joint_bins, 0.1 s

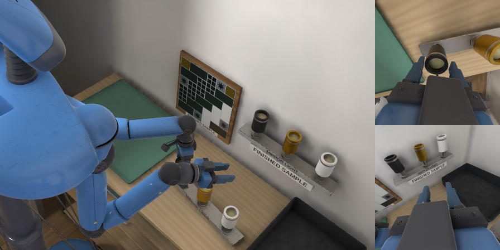R joints 29 -11 143 0 -60 0, 467 -427 359, 83 -45 -32, -48 -88 0, 42. L joints -42 43 53 0 -96 11, 523 -180 145, 0 0 -100, -51 -86 0, 65. Torso joints 807. Base. Camera -364 -881 1573, 54 42 -73, 68 -73 8

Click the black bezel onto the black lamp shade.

128 128 128 128 128 128 113 128 127 130 128 126 128 118 128 128 128 128
